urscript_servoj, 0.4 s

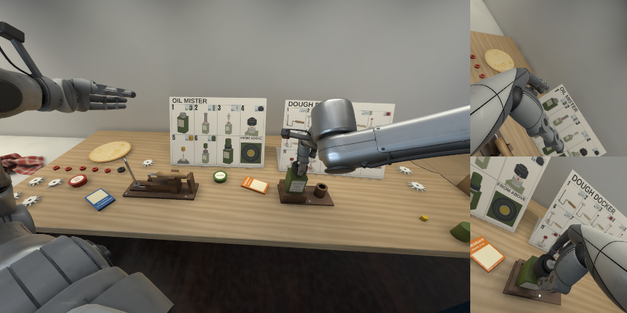R joints 117 35 -106 114 67 -55 101, 606 89 141, -1 1 -100, 96 26 -1, 28, tips 13 19 134, 17 79 136, 7 48 68, -11 47 60. L joints -11 65 79 126 -108 97 -67, 377 545 358, 91 -32 -25, -24 -92 32, 104, tips 9 10 133, 25 -112 135, 6 -113 135, -11 -113 131. Torso joints 640. Base. Camera 129 47 494, 69 42 -59, 52 -86 0
servoj([2.0430, 0.6080, -1.8458, 1.9899, 1.1628, -0.9547, 1.7597]) # right
rq_move(186) # right
set_thumb([0.013, 0.019, 0.134]) # right
set_index([0.017, 0.079, 0.136]) # right
set_middle([0.007, 0.048, 0.068]) # right
set_ring([-0.011, 0.047, 0.060]) # right
servoj([-0.1867, 1.1305, 1.3726, 2.2061, -1.8872, 1.6847, -1.1659]) # left
rq_move(0) # left
set_thumb([0.009, 0.010, 0.133]) # left
set_index([0.025, -0.112, 0.135]) # left
set_middle([0.006, -0.113, 0.135]) # left
set_ring([-0.011, -0.113, 0.131]) # left
set_torso([0.640])
set_base([0.000, 0.000, 0.0000])

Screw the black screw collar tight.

servoj([2.1318, 0.3577, -1.8209, 1.7583, 1.5929, -1.4247, 2.3750]) # right
rq_move(223) # right
set_thumb([0.015, 0.036, 0.131]) # right
set_index([0.018, 0.061, 0.132]) # right
servoj([-0.1856, 1.1345, 1.3714, 2.2052, -1.8865, 1.6852, -1.1633]) # left
set_torso([0.639])
set_base([0.000, 0.000, 0.0001])
